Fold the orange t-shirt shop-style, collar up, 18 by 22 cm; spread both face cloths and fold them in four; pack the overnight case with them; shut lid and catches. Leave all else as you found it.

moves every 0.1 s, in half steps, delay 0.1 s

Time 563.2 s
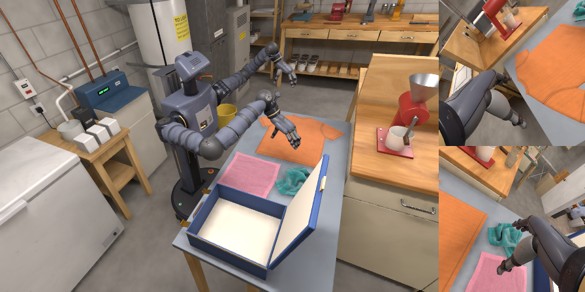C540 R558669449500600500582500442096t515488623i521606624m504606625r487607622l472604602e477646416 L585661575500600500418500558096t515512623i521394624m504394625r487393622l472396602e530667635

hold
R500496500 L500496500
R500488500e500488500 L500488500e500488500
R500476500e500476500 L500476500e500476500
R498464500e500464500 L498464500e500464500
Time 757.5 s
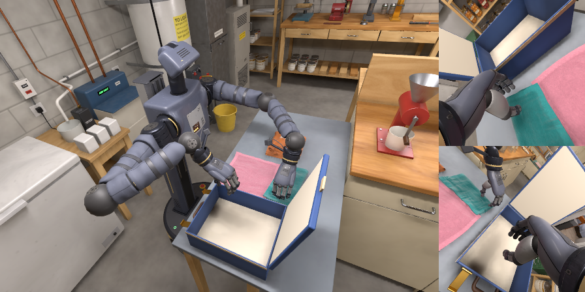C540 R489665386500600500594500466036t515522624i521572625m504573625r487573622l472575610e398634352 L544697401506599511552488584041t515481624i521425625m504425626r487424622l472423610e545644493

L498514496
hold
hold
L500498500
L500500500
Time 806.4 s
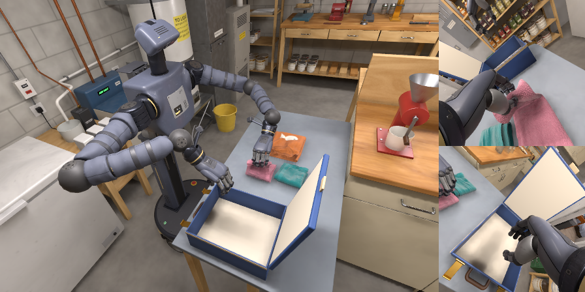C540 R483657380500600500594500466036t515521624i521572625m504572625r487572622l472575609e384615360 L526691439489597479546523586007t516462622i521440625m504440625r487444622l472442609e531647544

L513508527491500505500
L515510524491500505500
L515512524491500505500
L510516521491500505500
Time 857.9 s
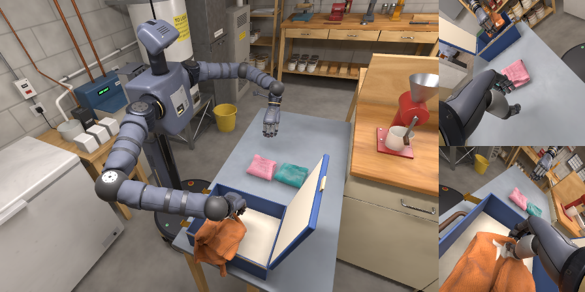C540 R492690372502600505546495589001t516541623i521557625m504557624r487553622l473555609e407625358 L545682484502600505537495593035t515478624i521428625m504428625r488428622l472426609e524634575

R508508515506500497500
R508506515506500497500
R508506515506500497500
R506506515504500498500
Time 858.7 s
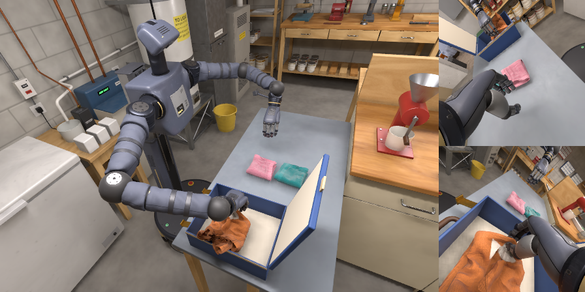C540 R495693378506599512546487588001t516541623i521557625m504557624r487553622l473555609e409627358 L545682484502600505537495593035t515478624i521428625m504428625r488428622l472426609e524634575

R508508513506500497500
R507508511506500497500
R505508509506500497500
R503508510506500497500e506498499
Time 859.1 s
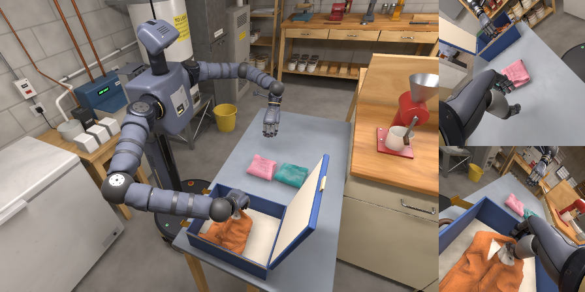C540 R497695382508598516545482587001t516541623i521557625m504557624r487553622l473555609e410629358 L545682484502600505537495593035t515478624i521428625m504428625r488428622l472426609e524634575

R505508509506500497500
R505508509506500495500
R505510511506500497500
R505510511506500497500
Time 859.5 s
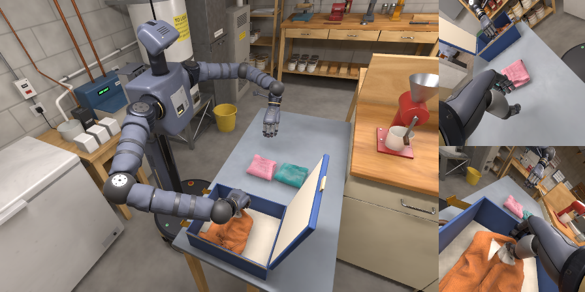C540 R498697384510597520545477586001t516541623i521557625m504557624r487553622l473555609e411629358 L545682484502600505537495593035t515478624i521428625m504428625r488428622l472426609e524634575

R505510509506500497500
R503510508506500497500
R503510506504500498500
R503512506502500498500
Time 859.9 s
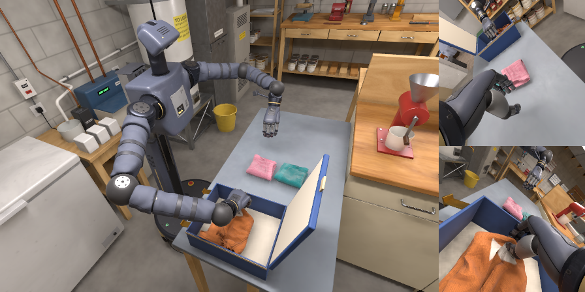C540 R499699386512596525544473585001t516541623i521557625m504557624r487553622l473555609e413631358 L545682484502600505537495593035t515478624i521428625m504428625r488428622l472426609e524634575

R500512504502500498500
R500512502504500498500
R500512502
R500512502502500500500
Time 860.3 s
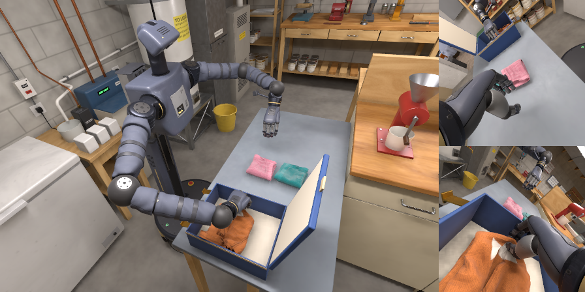C540 R499702387514595526544470585001t516541623i521557625m504557624r487553622l473555609e413633359 L545682484502600505537495593035t515478624i521428625m504428625r488428622l472426609e524634575

R502512502502500500500
R502512502502500498500
R500512502502500498500
R500512502
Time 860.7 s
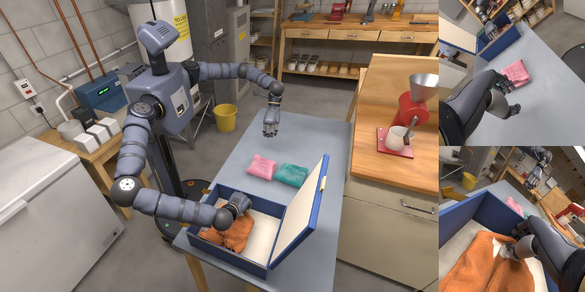C540 R500704387514595528544469584001t516541623i521557625m504557624r487553622l473555609e414634359 L545682484502600505537495593035t515478624i521428625m504428625r488428622l472426609e524634575

R500506502502500500500
R500502500
hold
hold
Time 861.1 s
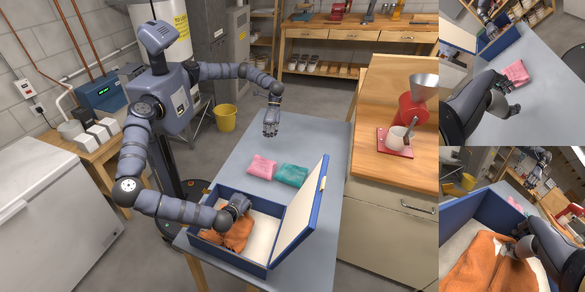C540 R500706387515595529544468584001t516541623i521557625m504557624r487553622l473555609e415635359 L545682484502600505537495593035t515478624i521428625m504428625r488428622l472426609e524634575

hold
L494484483m500499500r500499500
L490470465500502500500t500501500l500499500
L489464455
L489464455i500499500m500499500r500499500
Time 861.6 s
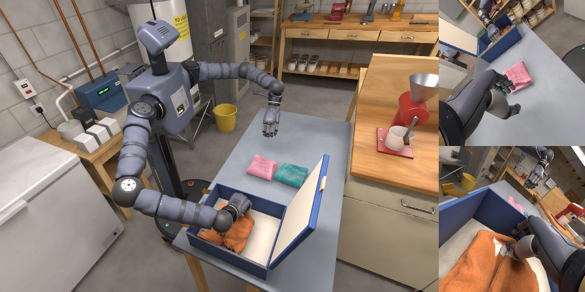C540 R500706388515595529544468584001t516541623i521557625m504557624r487553622l473555609e415635359 L544679481502600505538495592036t515478624i521428625m504428625r488427622l472425609e525634572

L487464455498502500500
L487462457t500501500i500499500m500499500l501499500e512482462
L487464457e510480465
L489466457i500499500m500499500r500499500e510480463
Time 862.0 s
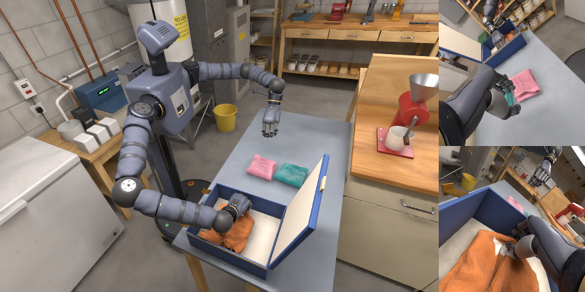C540 R500706387515595529544468584001t516541623i521557625m504557624r487553622l473555609e415635359 L542671471502600504539496592037t514479624i521427626m504427625r488426622l472425609e528631564

L487470457498502502500t501501500l500499500e510482461
L487472457e508486461
L489476459500502500500
L487478459t500501500
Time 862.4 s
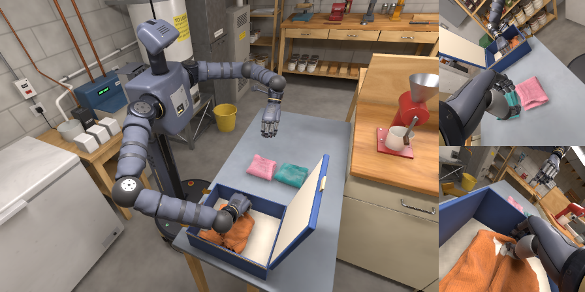C540 R500706387515595529544468584001t516541623i521557625m504557624r487553622l473555609e415635359 L539664462501600503540497592039t515480624i521426626m504426625r488426622l473423609e530627556

L487482459502502498500
L487486457
L487488457
L485488459500502500500i500499500m500499500r500499500
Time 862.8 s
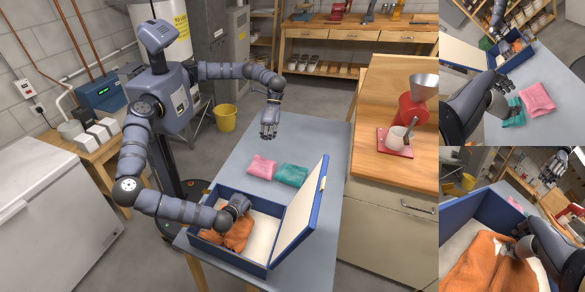C540 R500706387515595529544468584001t516541623i521557625m504557624r487553622l473555609e415635359 L537660453502600504541495591040t515481624i521426626m504426625r488426622l473423609e531624547

L486488461
L485488459502502500500
L487488459
L487488459t500501500l500499500
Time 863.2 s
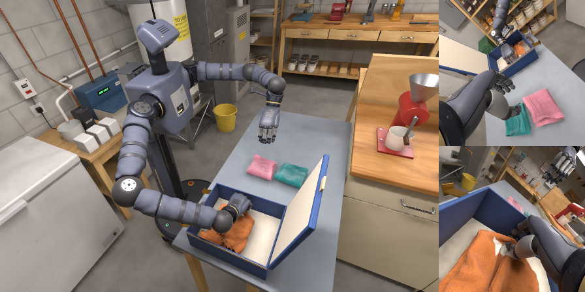C540 R500706387515595529544468584001t516541623i521557625m504557624r487553622l473555609e415635359 L534658444502600505542494591041t515481624i521425626m504425625r488425622l473423609e531623538

L487488459500502498500e495480458
L487488461502502498500e493480459
L491492477
L497498492
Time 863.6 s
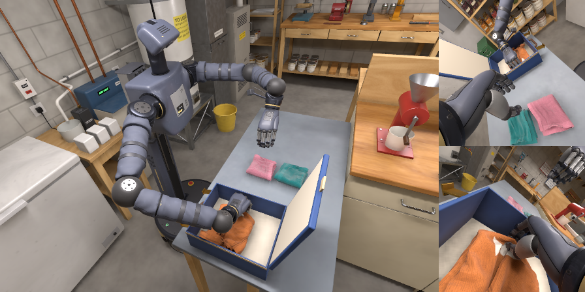C540 R500706387515595529544468584001t516541623i521557625m504557624r487553622l473555609e415635359 L531655435503600506543493590041t515481624i521425626m504425625r488425622l473423609e529619529

hold
hold
hold
hold
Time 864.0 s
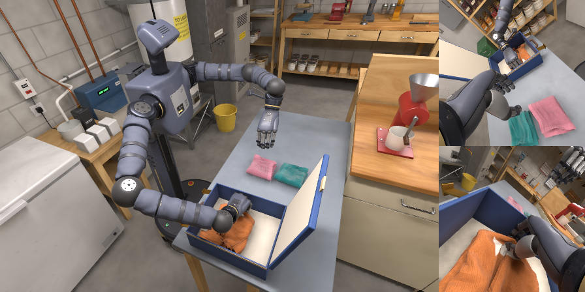C540 R500706387515595529544468584001t516541623i521557625m504557624r487553622l473555609e415635359 L531655434503600507543493590042t515482624i521425626m504425625r488425622l473422609e529619528

hold
hold
hold
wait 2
R500504500t501515494i499490497m501496499
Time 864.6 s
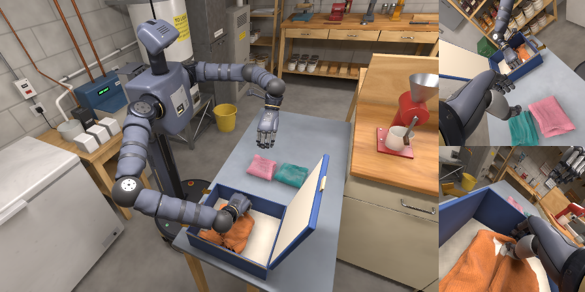C540 R500706387515595529544468584001t516541623i521557625m504557624r487553622l473555609e415635359 L531655434503600507543493590042t515482624i521425626m504425625r488425622l473422609e529619528

R500508502t503527486i499484493m501492497
R500508502t504532482i499480491m501490496
R500508500t503529484i498482492m500491496r500499500l500499500
Rt503522489i500485494m500493497
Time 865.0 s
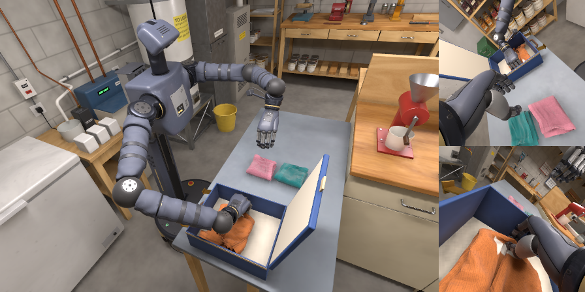C540 R500707388515595529544468584000t515542622i517557625m504555624r487553622l473555609e415635359 L531655434503600507543493590042t515482624i521425626m504425625r488425622l473422609e529619528

Rt503519492i504487495m500495498
R500498498498500500500t502513495i503489496m501497499r500501500l500501500
R498498498496500500500t500501500i501497499m500502500r500506500l499506500
R498498496496500502500t498492502i501502500m500505501r500508500l500507500
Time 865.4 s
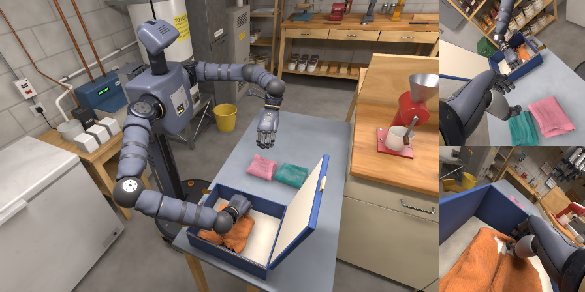C540 R500707387515595528544468584000t517542623i520557625m504555624r487553622l473554609e415636359 L531655434503600507543493590042t515482624i521425626m504425625r488425622l473422609e529619528

R498498496496500502500t498490502i501503500m500506501r500508500l500507500
R498498498496500502500t498488502i501505500m500506501r500506500l500506500
R498498498496500502500t499493500m500503500
R498498496496500502500t500496500i500504500m500503500r500503500l500504500
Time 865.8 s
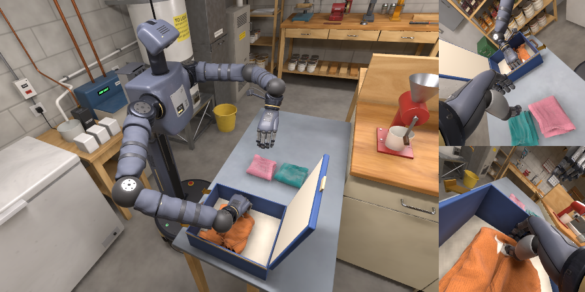C540 R499707386513596525544472585015t515532625i521561625m504562626r487562622l472563609e415635359 L531655434503600507543493590042t515482624i521425626m504425625r488425622l473422609e529619528

R498498496496500502500t501498500m500502500r500503500l500504500
R498498496496500502500t500497500i500503500m500503500r500503500l500504500
R500498496496500500500
R500498498496500500500t500498500
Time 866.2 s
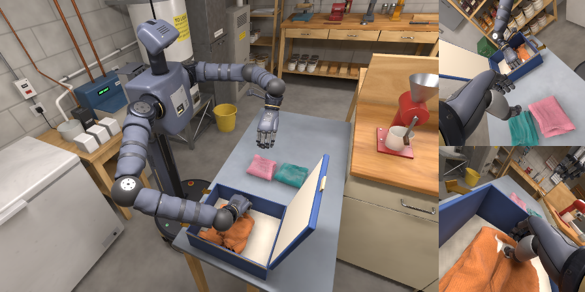C540 R499707385512597523545475586021t515529624i521565625m504565625r487565622l472568609e415634359 L531655434503600507543493590042t515482624i521425626m504425625r488425622l473422609e529619528

R498496500m500501500r500501500
R498488500
R500476500498500502500
R500470498
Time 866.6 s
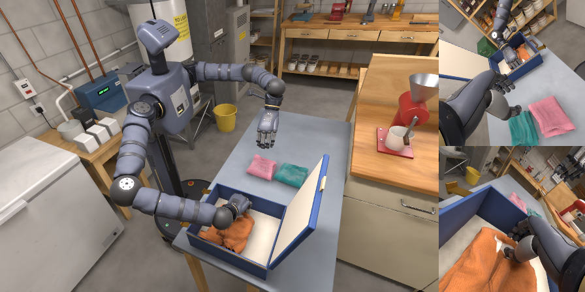C540 R498705385511597521545476586023t515528624i521566625m504566625r487566622l472568609e414633359 L531655434503600507543493590042t515482624i521425626m504425625r488425622l473422609e529619528

R500470498498500500500
R498472500498500500500
R500470500t500499500i500501500m500501500r500501500l500501500
R500470500498500502500
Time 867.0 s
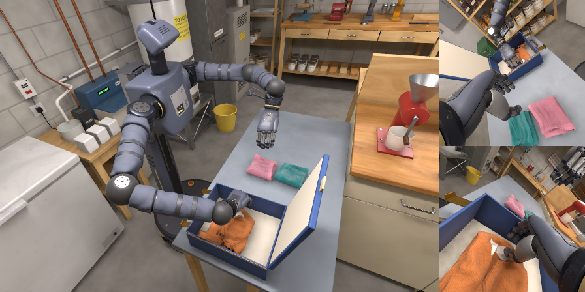C540 R498699385510598519545478587023t515528624i521566625m504566625r487566622l472568609e412630358 L531655434503600507543493590042t515482624i521425626m504425625r488425622l473422609e529619528

R500470498498502502500i500501500
R497466492496504502500t500499500
R494462487493506505500t500499500i500501500m500501500r500501500l500501500
R492460483493510505500
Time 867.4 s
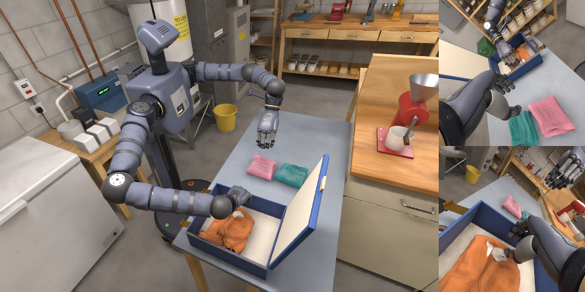C540 R498692384509598517547481586025t515527624i521567625m504567625r487567622l472569609e411628358 L531655434503600507543493590042t515482624i521425626m504425625r488425622l473422609e529619528

R494462483493510505500t500499500i500501500m500501500r500501500l500502500
R494462483493510505500
R494462485493508505500t500498500i500501500m500501500r500501500
R494460483493508505500
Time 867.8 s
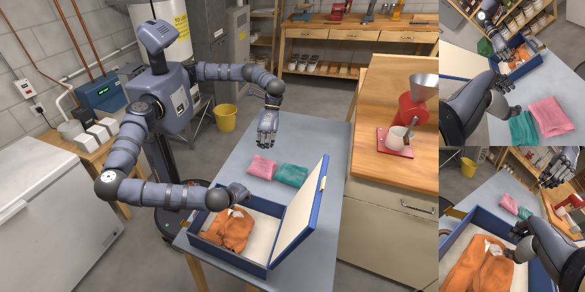C540 R496684380506599510554488583027t515526624i521568625m504568625r487568622l472571609e407624358 L531655434503600507543493590042t515482624i521425626m504425625r488425622l473422609e529619528

R494462483493510505500i500501500m500501500r500501500l500501500
R494466479494512505500
R493470473496516502500t501499500i500501500m500501500r501501500
R492472469496518502500
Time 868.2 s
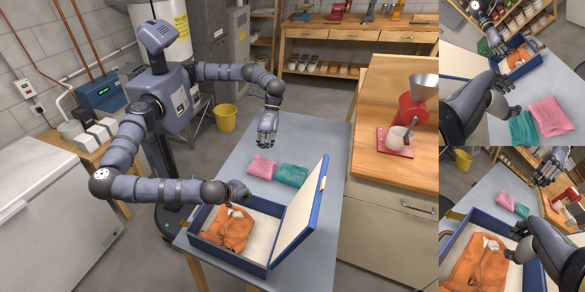C540 R495676375504600505561493579030t514525624i521569625m504569625r487569622l472572609e404622358 L531655434503600507543493590042t515482624i521425626m504425625r488425622l473422609e529619528

R492472469498516502500i500501500m500501500r500501500l500501500
R493472471498516502500t500499500
R493474471498518502500t500499500i500501500m500501500r500501500l500501500
R493474471496518502500
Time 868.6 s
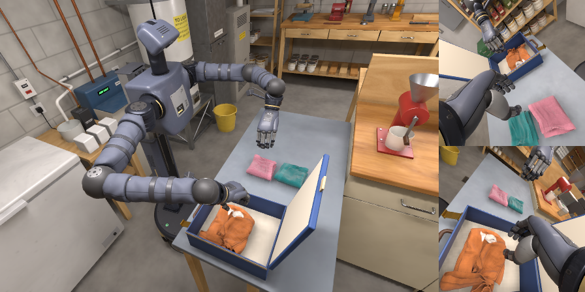C540 R493670368503600503571496571032t515524624i521570625m504570626r487570622l472573609e400620358 L531655434503600507543493590042t515482624i521425626m504425625r488425622l473422609e529619528

R492472469496516502500t500499500i500501500m500501500r500501500l501501500
R493472471498516502500t500499500
R493472471498518502500i500501500m500501500r500501500l500502500
R493472471498518502500t500499500l500501500
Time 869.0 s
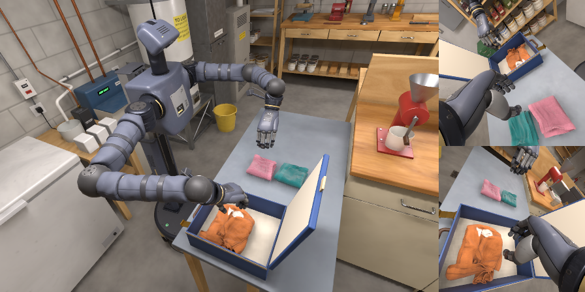C540 R492664361501600501579498561033t515523624i521571625m504571626r487571622l473573609e397619358 L531655434503600507543493590042t515482624i521425626m504425625r488425622l473422609e529619528

R493474473498516502500
R496484482
hold
hold
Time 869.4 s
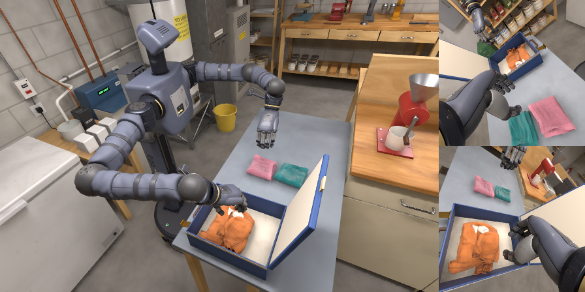C540 R490660357500600500584500554035t515522624i521572625m504572626r488572622l473574609e395618358 L531655434503600507543493590042t515482624i521425626m504425625r488425622l473422609e529619528

hold
B500500498
B500500494
B500500487
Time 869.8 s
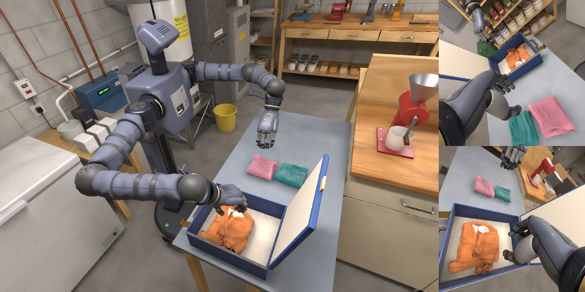C540 R490660356500600500584500554035t515522624i521572625m504572626r488572622l473574609e395618358 L531655434503600507543493590042t515482624i521425626m504425625r488425622l473422609e529619528

B500500479
R498500498500502500500 L498500498 B500500471
B500500464
B500500458
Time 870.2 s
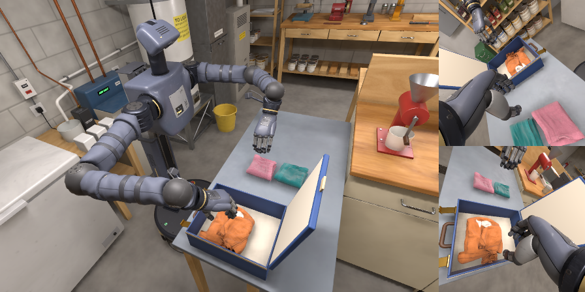C540 R480660351500600500588500547035t515522624i521572625m504572626r488572622l473574609e387618360 L526655426503600506549493587042t515482624i521425626m504425625r488425622l473422609e531619521

R498500500 B500500453
R498500500 B500500447
L498498498 B500500441
B500500436
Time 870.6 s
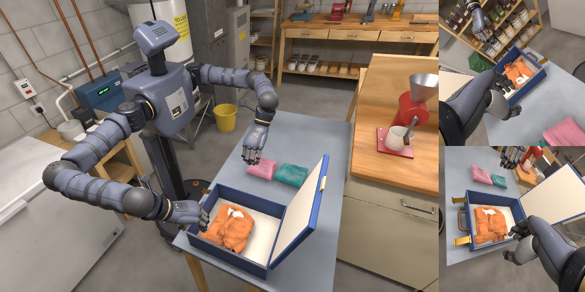C540 R458660343500600500594500534035t515522624i521572625m504572626r488572622l473574609e368618365 L514655410504600506562493579042t515482624i521425626m504425625r488425622l473422609e532619504

B500500432
R498500500 B500500427
B500500424
R498498500 B500500421
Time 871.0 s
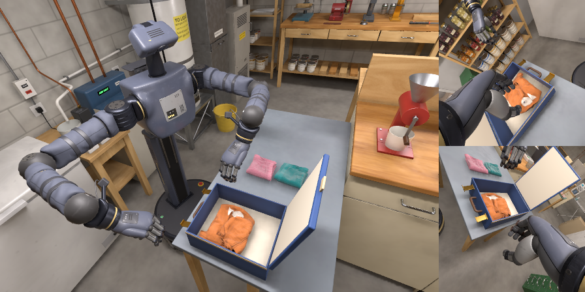C540 R424660337500600500599500513035t515522624i521572625m504572626r488572622l473574609e342618376 L493655390505600505577493564042t515482624i521425626m504425625r488425622l473422609e531619480

B500500419
B500500416
B500500415
B500500414
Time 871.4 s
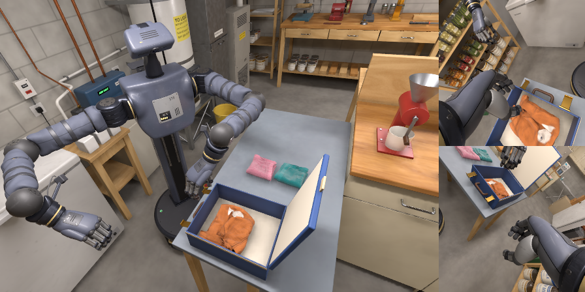C540 R384660339500600500599500489035t515522624i521572625m504572626r488572622l473574609e314618397 L464655374506600503590493543042t515482624i521425626m504425625r488425622l473422609e523619452

R500500502 B500500414
B500500415
B500500416
L500500502 B500500418
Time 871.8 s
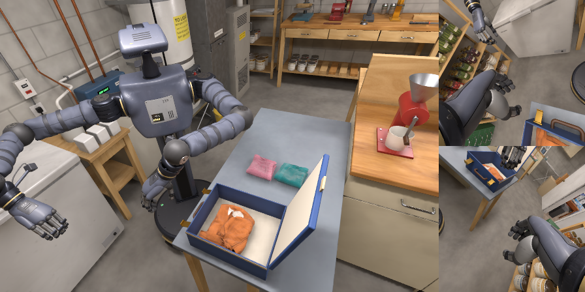C540 R344660351500600500593500464035t515522624i521572625m504572626r488572622l473574609e292618425 L431655365507600502598493519042t515482624i521425626m504425625r488425622l473422609e507619425

B500500421
B500500424
B500500427
B500500431
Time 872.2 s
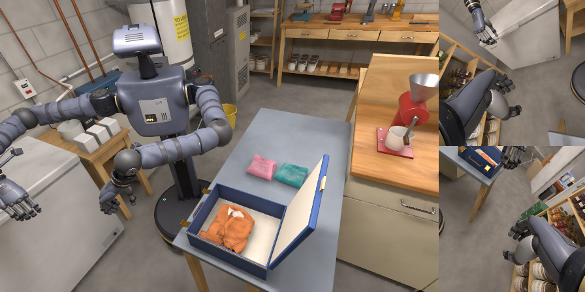C540 R312660371500600500582500443035t515522624i521572625m504572626r488572622l473574609e278618456 L399655364507600500600493496042t515482624i521425626m504425625r488425622l473422609e487619405

B500500436
B500500441
L502500500 B500500447
B500500453
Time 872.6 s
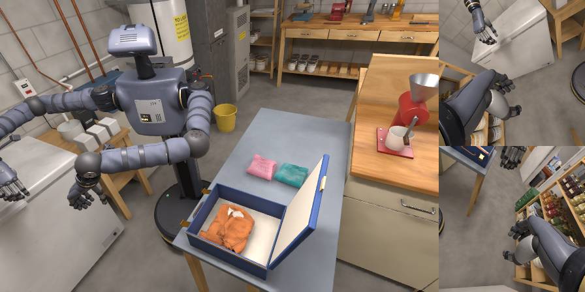C540 R290660392500600500570500429035t515522624i521572625m504572626r488572622l473574609e272618483 L374655369507600498597493477042t515482624i521425626m504425625r488425622l473422609e467619392

B500500459
R502498498 B500500465
B500500472
R504500498 L504500500 B500500479
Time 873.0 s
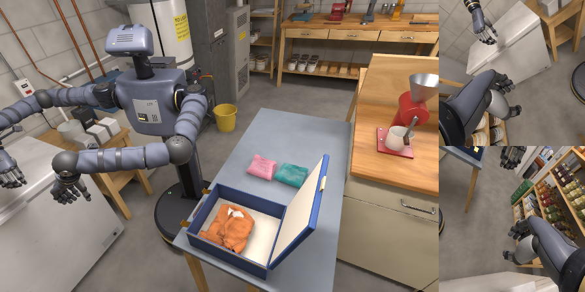C540 R278660407500600500561500421035t515522624i521572625m504572626r488572622l473574609e271618501 L359655375507600498594493466042t515482624i521425626m504425625r488425622l473422609e453619386

B500500486
R504500498 L504500498 B500500493
B506500498
B520500500
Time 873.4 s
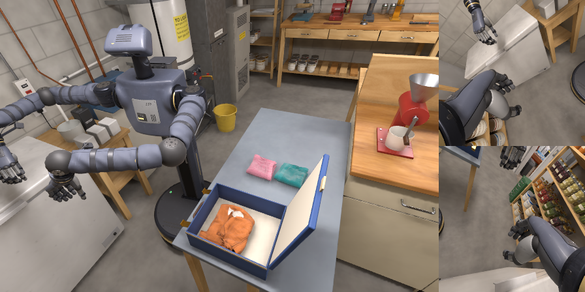C540 R275660412500600500558500419035t515522624i521572625m504572626r488572622l473574609e271618507 L355655377507600497592493463042t515482624i521425626m504425625r488425622l473422609e448619384

B536500500
B546500500
B549500500
B544500500
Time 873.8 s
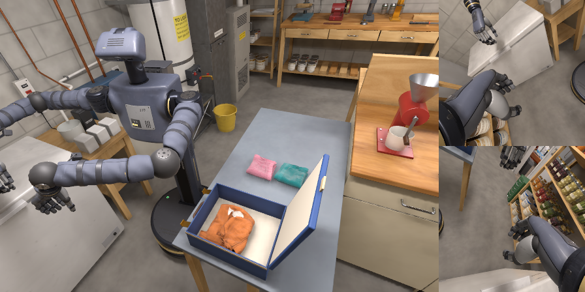C540 R271660397500600500558500419035t515522624i521572625m504572626r488572622l473574609e267618495 L351655361507600497592493463042t515482624i521425626m504425625r488425622l473422609e445619372

B532500500
B515500500
B503500503
B498500511
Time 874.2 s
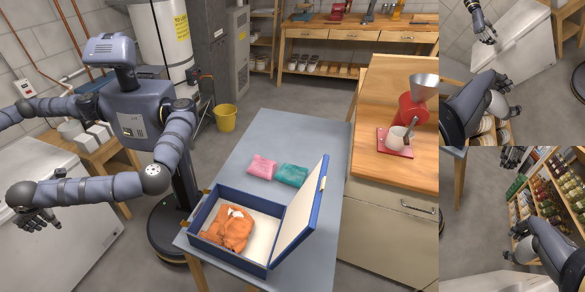C540 R267660385500600500559500419035t515522624i521572625m504572626r488572622l473574609e263618481 L347656350507600498593493463042t515482624i521425626m504425625r488425622l473422609e441619358

B499500520
B500500529
R501502492 B500500537
L504500496 B500500545
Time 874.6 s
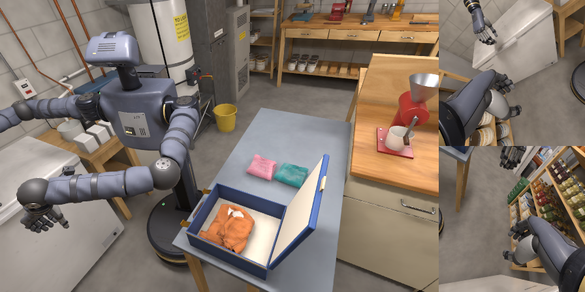C540 R273660378500600500564500423035t515522624i521572625m504572626r488572622l473574609e263618474 L355655347507600498595493469042t515482624i521425626m504425625r488425622l473422609e446619360

B500500551
R504496502 B500500557
R504500498500498500500 B500500563
B500500569
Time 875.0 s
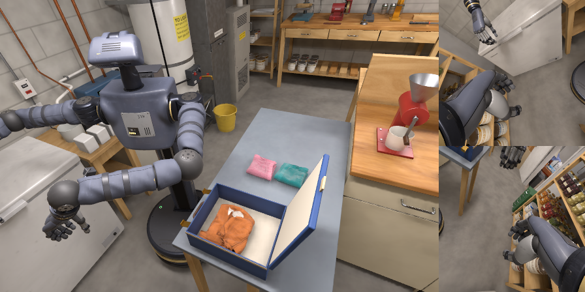C540 R291660358500600500575500434035t515522624i521572625m504572626r488572622l473574609e265618453 L376655341507600499598493484042t515482624i521425626m504425625r488425622l473422609e463619368

L502502500 B500500574
B500500577
B500500580
L502498502 B500500582
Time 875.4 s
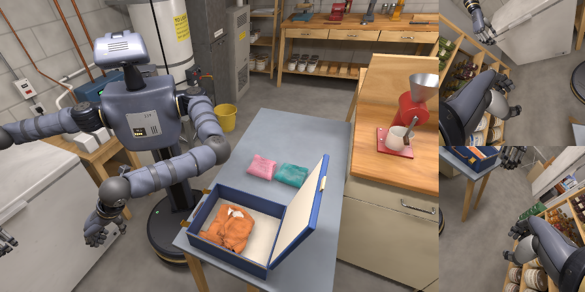C540 R319660335500600500588500453035t515522624i521572625m504572626r488572622l473574609e272618423 L406655338507600501600493506042t515482624i521425626m504425625r488425622l473422609e484619383

B500500584
B500500584
B500500584
B500500582
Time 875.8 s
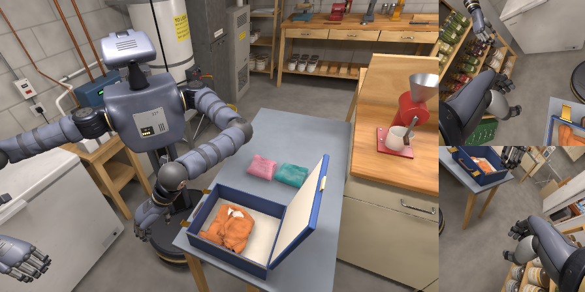C540 R356660318500600500597500476035t515522624i521572625m504572626r488572622l473574609e289618392 L440655343507600502595493531042t515482624i521425626m504425625r488425622l473422609e504619406

R500498502 B500500580
B500500576
B500500572
B500500567
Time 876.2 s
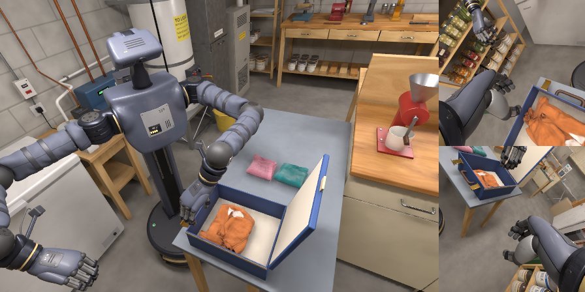C540 R394660311500600500600500500035t515522624i521572625m504572626r488572622l473574609e312618367 L470655355506600504585493552042t515482624i521425626m504425625r488425622l473422609e518619431

L498500500 B500500562
B500500556
R498500500 B500500549
B500500541
